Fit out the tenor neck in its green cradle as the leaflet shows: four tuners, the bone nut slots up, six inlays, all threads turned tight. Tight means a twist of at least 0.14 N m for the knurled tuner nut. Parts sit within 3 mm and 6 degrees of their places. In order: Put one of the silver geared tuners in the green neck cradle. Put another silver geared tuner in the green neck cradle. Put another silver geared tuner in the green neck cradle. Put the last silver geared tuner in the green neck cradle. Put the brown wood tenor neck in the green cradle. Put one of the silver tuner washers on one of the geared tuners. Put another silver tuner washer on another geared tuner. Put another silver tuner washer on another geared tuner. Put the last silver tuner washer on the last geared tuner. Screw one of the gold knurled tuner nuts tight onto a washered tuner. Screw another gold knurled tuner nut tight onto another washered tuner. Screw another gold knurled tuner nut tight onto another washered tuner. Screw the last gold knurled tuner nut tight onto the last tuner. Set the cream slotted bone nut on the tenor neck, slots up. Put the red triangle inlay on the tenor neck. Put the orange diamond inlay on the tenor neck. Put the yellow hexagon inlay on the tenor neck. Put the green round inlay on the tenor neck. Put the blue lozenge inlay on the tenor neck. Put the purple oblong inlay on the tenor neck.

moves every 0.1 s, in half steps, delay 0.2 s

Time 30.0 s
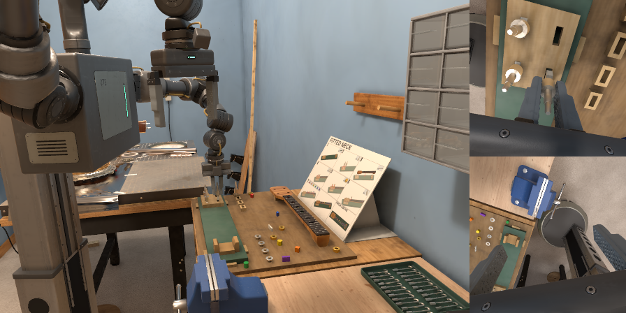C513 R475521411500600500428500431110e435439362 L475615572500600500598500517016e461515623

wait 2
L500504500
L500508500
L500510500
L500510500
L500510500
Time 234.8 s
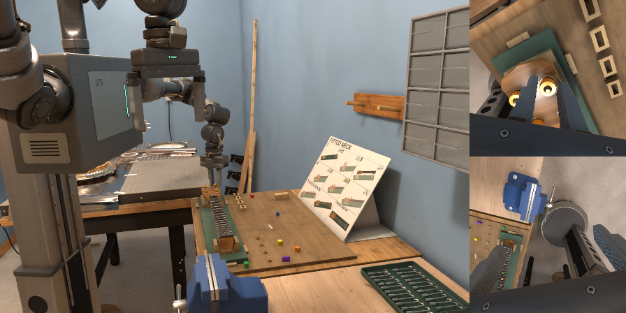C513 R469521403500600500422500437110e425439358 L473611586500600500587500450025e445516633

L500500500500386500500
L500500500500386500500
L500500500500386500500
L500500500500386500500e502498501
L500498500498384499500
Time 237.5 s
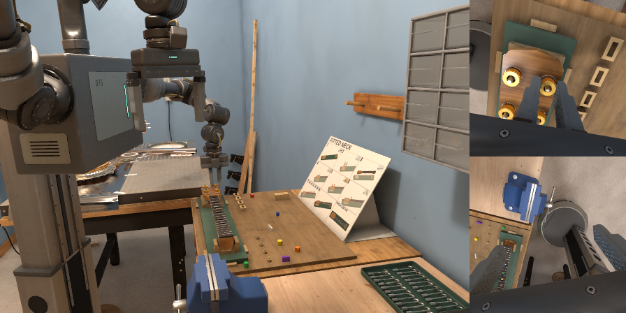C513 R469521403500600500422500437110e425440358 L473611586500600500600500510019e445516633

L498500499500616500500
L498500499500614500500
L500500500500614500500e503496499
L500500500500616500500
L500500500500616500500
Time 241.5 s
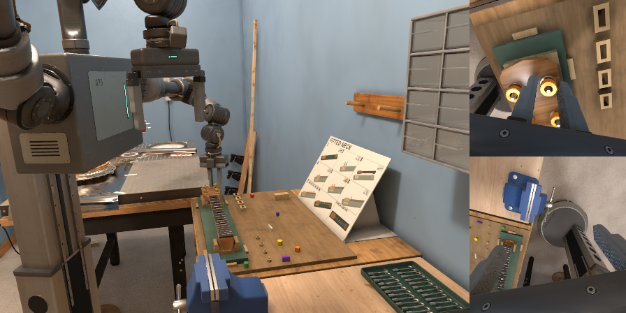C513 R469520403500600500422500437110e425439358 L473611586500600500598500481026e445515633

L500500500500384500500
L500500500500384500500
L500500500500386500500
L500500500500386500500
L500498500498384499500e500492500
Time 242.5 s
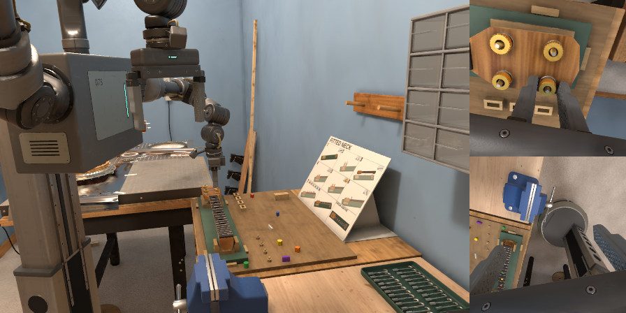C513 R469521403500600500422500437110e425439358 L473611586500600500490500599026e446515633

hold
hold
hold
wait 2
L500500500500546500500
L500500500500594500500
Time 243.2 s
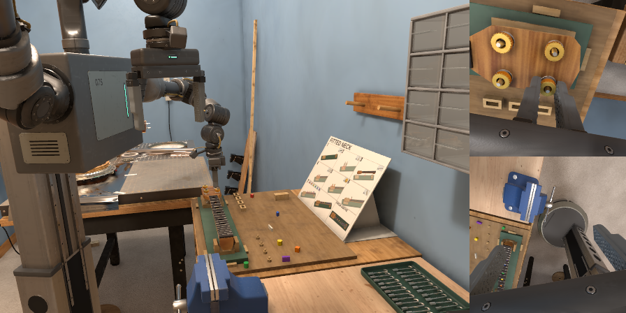C513 R469521403500600500422500437110e425439358 L473611586500600500489500599018e446515633

L500500500500614500500
L500500500500614500500
L500500500500614500500
L500500500500614500500
L500500500500614500500
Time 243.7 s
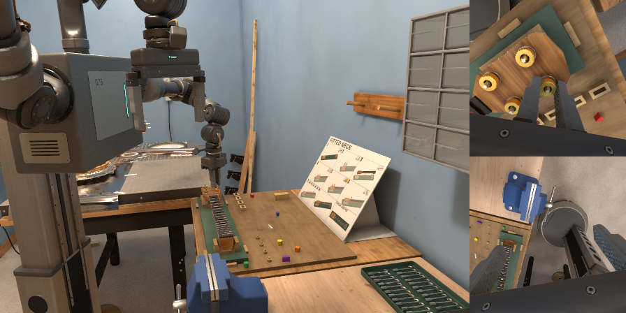C513 R469521403500600500422500437110e425439358 L473611586500600500568500574018e445516633

L498500499502616501500e507494498
L498500499502616501500
L498500499500614500500
L498500499499614502500
L498500499500614500500
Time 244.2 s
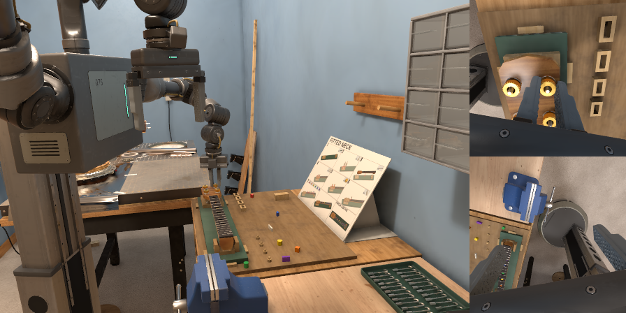C513 R469521403500600500422500437110e425439358 L473611586500600500598500478018e446515633

L498500499500616500500
L500500500500616500500
L500500500502616501500
L498500499500614500500e502494501
L498500499500614500500
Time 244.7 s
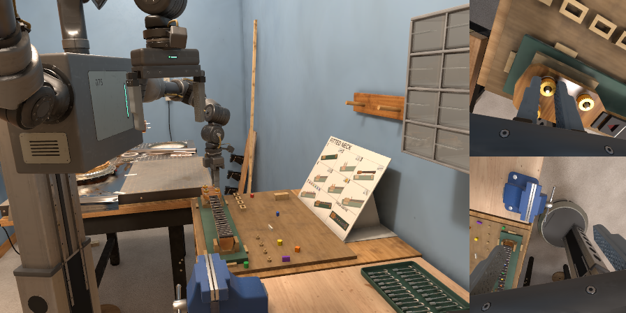C513 R469521403500600500422500437110e425439358 L473611586500600500530500405018e445516633

L500500500500614500500
L500500500500616500500
L500500500500614500500
L500500500500614500500
L500500500500616500500e503496499
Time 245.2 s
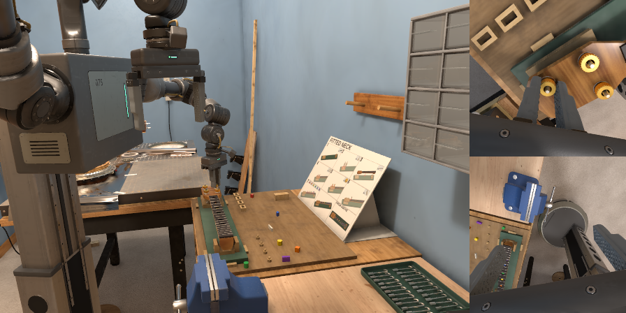C513 R469521403500600500422500437110e425439358 L473611586500600500433500426018e446515633

L500500500500616500500
L500500500500614500500
L500500500500614500500
L500500500500608500510
L500500500500568500507
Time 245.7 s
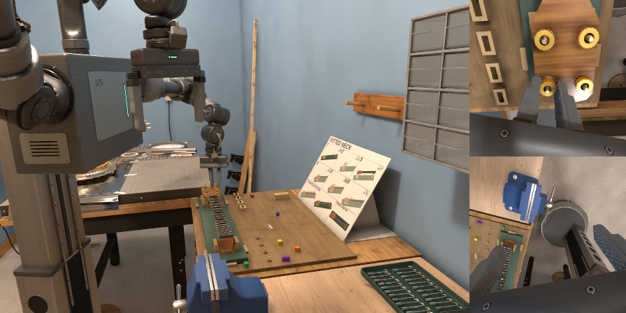C513 R469521403500600500422500437110e425439358 L473611586500600500402500522018e446515633

hold
L500500500500504500500
hold
hold
L498500499500452500500
L498500499500406500500e503498499
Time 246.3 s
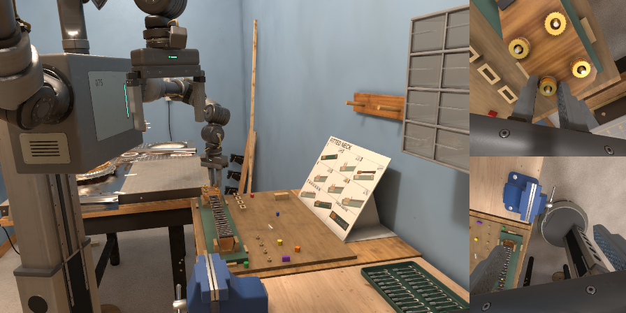C513 R469521403500600500422500437110e425439358 L473611586500600500419500559025e446515633

L500500500500388500500
L502500501500388500500
L500500500500386500500
L500500500500384500500
L498500499500386500500e502494501
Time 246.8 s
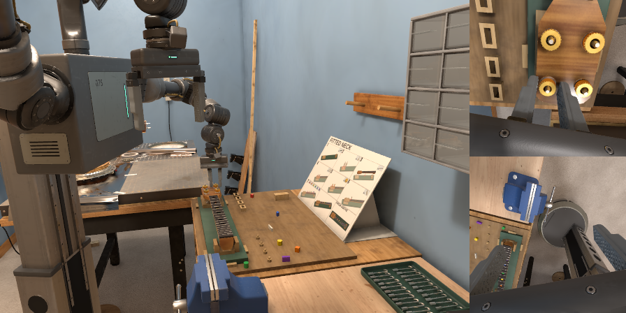C513 R469521403500600500422500437110e425440358 L473611586500600500401500489025e446515633

L500500500500386500500
L500498500500386500500
L498500499500384500500
L500500500500384500500
L500500500500386500500
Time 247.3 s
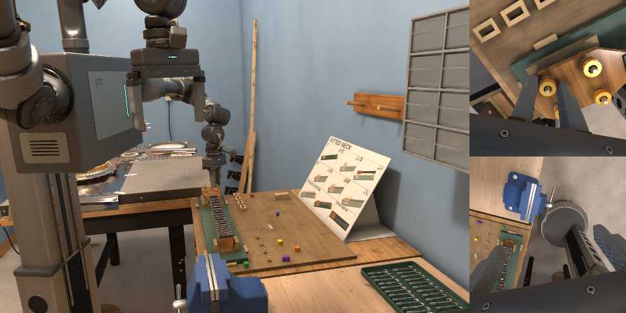C513 R469521403500600500422500437110e425439358 L473611586500600500460500408025e446515633

L500500500500386500500
L500500500500384500500e502494501
L500500500500386500500
L500498500500384500500
L498500499500384500500
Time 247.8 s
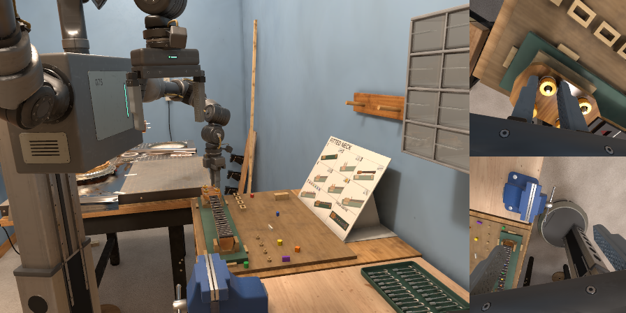C513 R469521403500600500422500437110e425439358 L473612586500600500551500414025e446515633

L500500500500386500500
L500500500500386500500
L500500500500386500500
L500500500500386500500
L500498500500386500500e505494498
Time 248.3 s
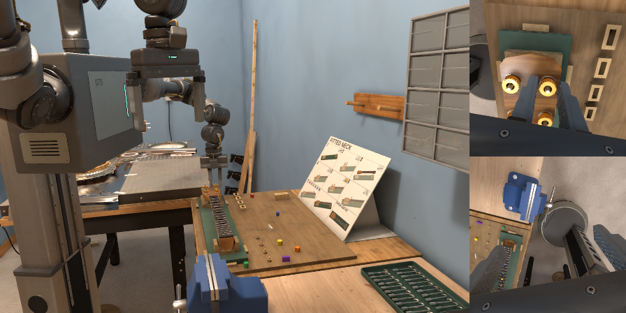C513 R469521403500600500422500437110e425439358 L473611586500600500600500501025e445516633

L500498500500386500500
L500500500500386500500
L498500499500386500500
L500500500500394500500
L500500500500432500500
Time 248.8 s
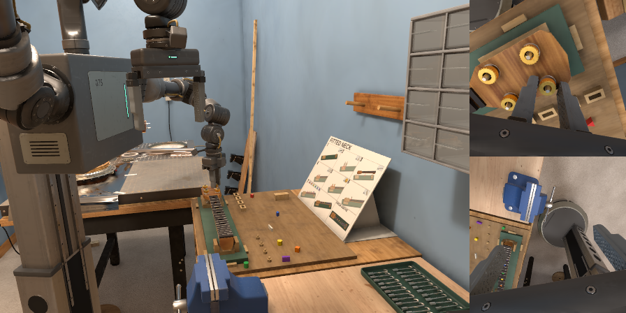C513 R469521403500600500422500437110e425439358 L473611586500600500549500587025e446515633

L500500500500472500500
hold
L500500500500500500474
hold
hold
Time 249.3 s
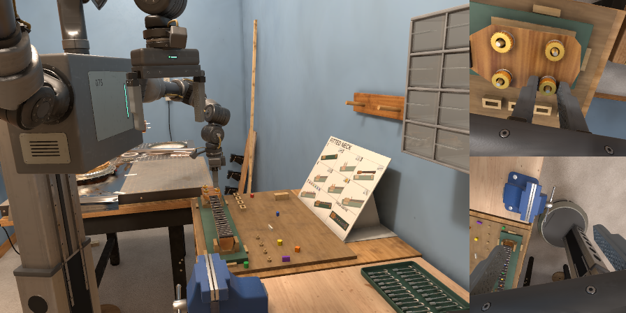C513 R469521403500600500422500437110e425439358 L473611586500600500489500599025e446516633

hold
hold
hold
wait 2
L498500499500548500500
L498500499500594500500
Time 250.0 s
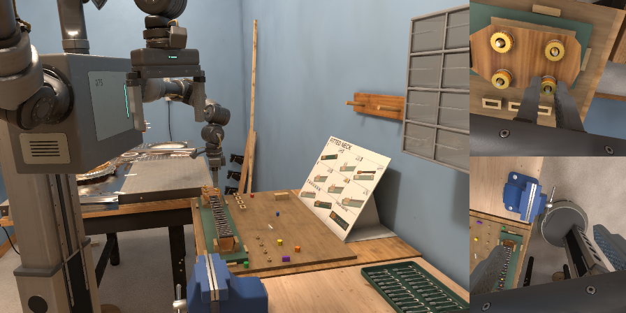C513 R469521403500600500422500437110e425439358 L473611586500600501489500599018e446516633

L498500499499614502500
L500500500499614502500e502494501
L500500500500614500500
L500500500500614500500
L498500499500614500500
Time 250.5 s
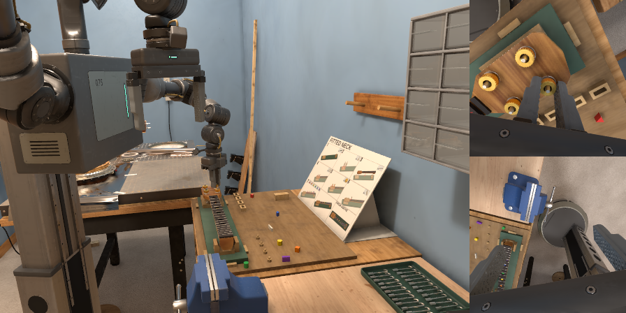C513 R469520403500600500422500437110e425439358 L473611586500600500568500574018e446516633

L500500500500614500500
L500500500500614500500
L498500499500616500500e503496499
L498500499500614500500
L500500500500614500500
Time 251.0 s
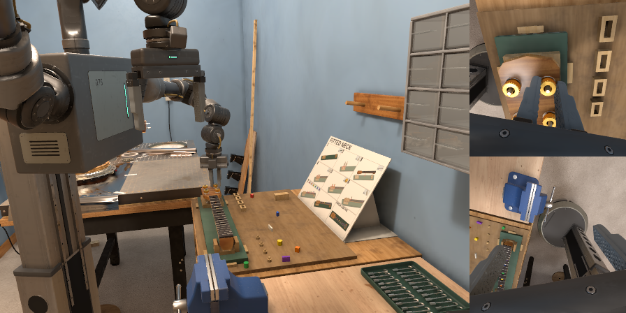C513 R469521403500600500422500437110e425439358 L473611586500600500599500489018e445516633

L500500500500616500500
L500500500500616500500
L500500500500614500500
L500500500500614500500e503496499
L500500500500614500500
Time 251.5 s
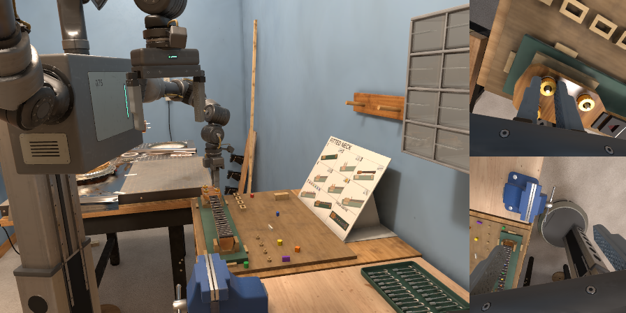C513 R469520403500600500422500437110e425440358 L473611586500600500530500405018e445516633

L500500500502614501500
L500500500500614500500
L500500500500616500500
L500500500500616500500
L500500500500614500500e505494498
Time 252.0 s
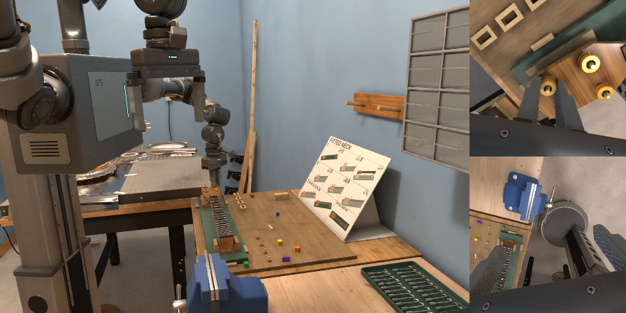C513 R469521403500600500422500437110e425439358 L473612586500600500433500426018e446515633

L500500500500614500500
L500500500500616500500
L498500499500616500500
L498500499500608500510
L500500500500566500507
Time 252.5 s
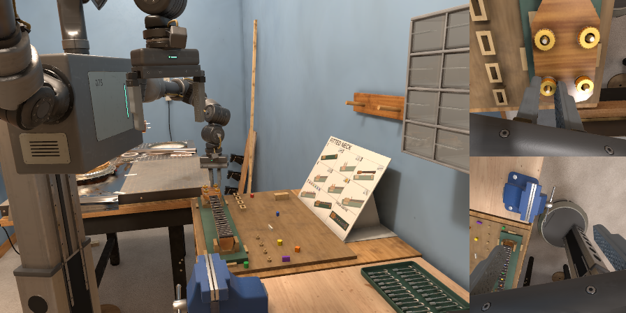C513 R469521403500600500422500437110e425439358 L473612586500600500401500511018e446515633

L500500500500526500500
hold
L498500499500500500500
hold
L500500500
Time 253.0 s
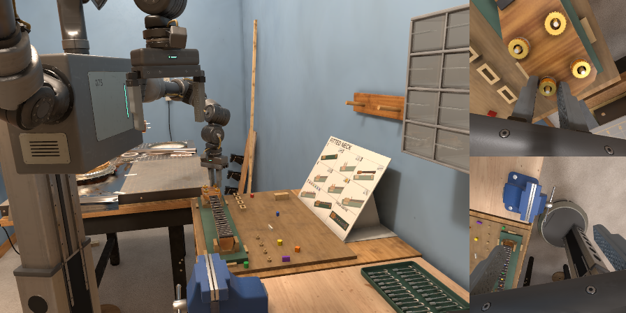C513 R469521403500600500422500437110e425439358 L473612586500600500419500559025e446515633

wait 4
L500500500500454500500
L500500500500408500500
L500500500500388500500e502496501
L500500500500384500500
L500498500500384500500
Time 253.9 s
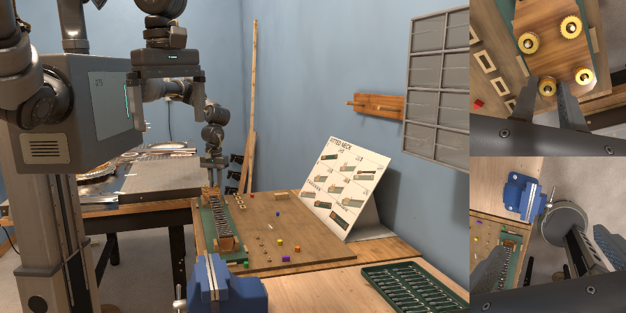C513 R469521403500600500422500437110e425439358 L473612586500600500408500540025e446516633

L498500499500386500500
L498500499500386500500
L500500500500384500500
L500498500500386500500e500498500
L500500500500386500500
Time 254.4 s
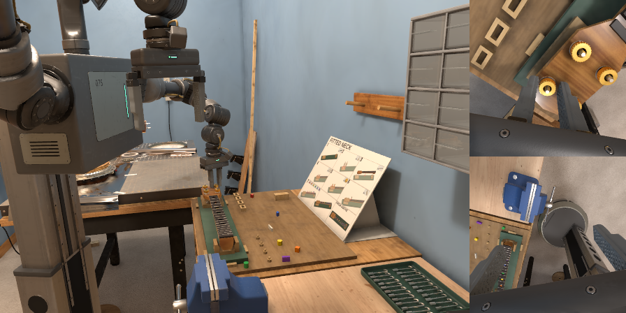C513 R469521403500600500422500437110e425440358 L473612586500600500426500432025e446516633

L500500500501386498500
L500500500500384500500
L500498500500384500500e503496499
L500500500500386500500
L500500500500386500500
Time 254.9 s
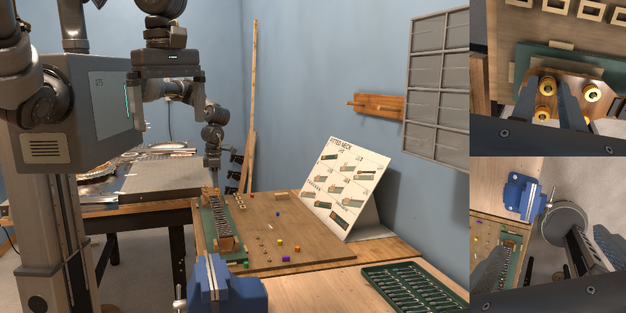C513 R469521403500600500422500437110e425439358 L473612586500600500522500402025e445516633

L500500500500386500500
L500498500500384500500
L498500499500386500500
L498500499500386500500e502496501
L500500500500386500500
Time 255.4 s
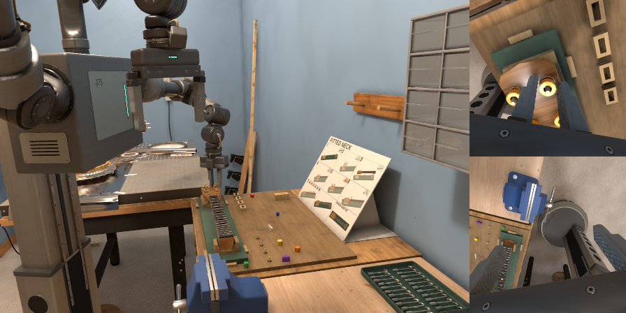C513 R469521403500600500422500437110e425439358 L473611586500600500595500470025e445516633

L503498499500384500500
L500500500500386500500
L500500500500386500500
L497500501500386500500
L500498500500386500500
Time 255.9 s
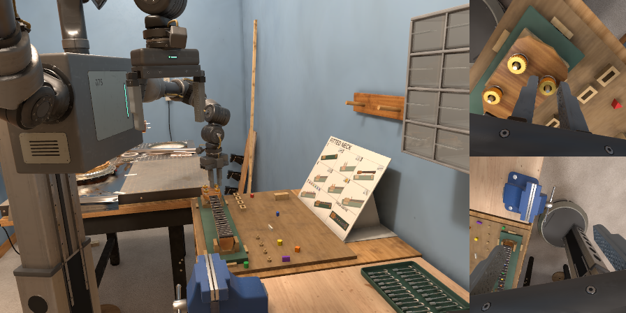C513 R469521403500600500422500437110e425439358 L473611586500600500574500568025e446516633

L500498500500394500500e502496501
L500500500498430499500
hold
L498500499500496500500
L500500500500500500474
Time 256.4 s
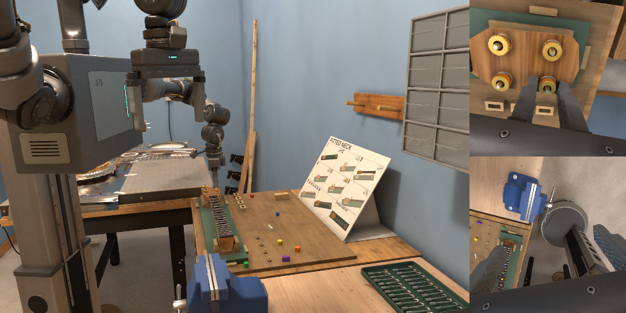C513 R469521403500600500422500437110e425439358 L473611586500600500494500600025e446516633

L500500500
hold
hold
hold
hold
